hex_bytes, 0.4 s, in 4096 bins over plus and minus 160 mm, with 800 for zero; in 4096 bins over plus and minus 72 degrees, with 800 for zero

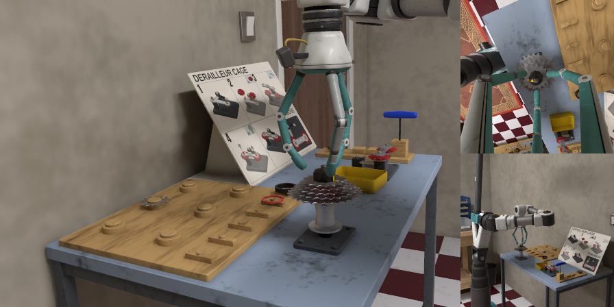R 132 192 700, -2 100 0, -18 -1 98, 49, tips 0 -32 199, 26 15 198, -26 15 199. Camera 322, -2 23 97, 100 7 0

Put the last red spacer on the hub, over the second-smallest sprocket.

921B5D87C7AA8DB96EBE78008467FB7C17D97F88467D97F8
